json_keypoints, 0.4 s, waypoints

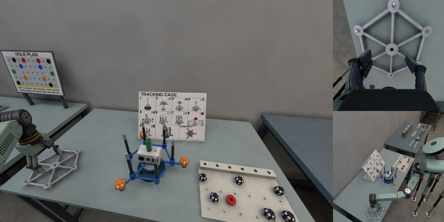R 722 427 61, -1 -1 -100, 93 -37 0, 85. Base. Camera 242 -22 581, 81 -21 -55, -25 -97 0
{"arm": {"points": [723.0, 427.6, 181.5, 673.4, 446.1, 61.7, 770.7, 407.7, 61.2]}, "base": [0.0, 0.0, 0.000]}

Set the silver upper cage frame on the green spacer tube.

{"arm": {"points": [724.1, 435.0, 176.5, 675.1, 454.7, 56.7, 772.0, 415.6, 56.2]}, "base": [-0.1, -0.1, 0.000]}
